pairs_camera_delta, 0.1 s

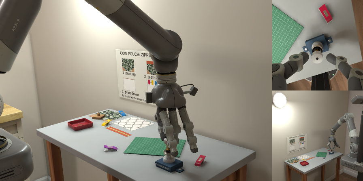R 99 146 1007, 5 97 23, 30 21 -93, 39, tips 0 -32 176, 30 115 165, 0 30 178, -30 117 163. Base. Camera 476, -6 -97 -23

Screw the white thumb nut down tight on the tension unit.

position x=+0 y=-5 z=-1 grip=+1 thumb thumb_x=+0 thumb_y=-1 thumb_z=+0 index index_x=+0 index_y=+9 index_z=-7 middle middle_x=+0 middle_y=+0 middle_z=+0 ring ring_x=+0 ring_y=+7 ring_z=-6 | base forward=+0 left=+0 turn_left=+0.0
